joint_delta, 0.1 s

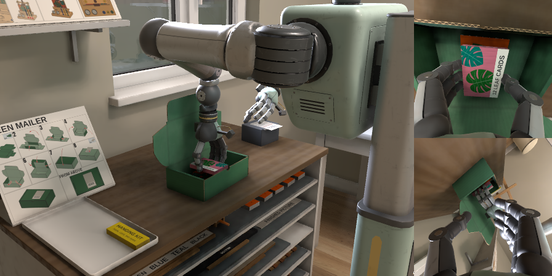R joints 77 75 -98 97 -40 50 -25, 473 -262 951, 0 88 -47, -86 24 45, 43, tips 0 -31 145, 23 30 147, 0 30 147, -23 30 147. L joints 94 3 -115 89 -66 4 89, 482 -25 847, 0 2 -100, -4 100 2, 69, tips 0 43 145, 23 -44 147, 0 -44 147, -23 -44 147. Torso joints 749. Base. Camera -335 924 1382, 62 -71 -34, -76 -65 -1

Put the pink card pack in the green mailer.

R500500500501500500500500t500500500i500499500m500499500r500500500 L478495488483514483490485t500486498i500509500m500507500r500508500 B500500500
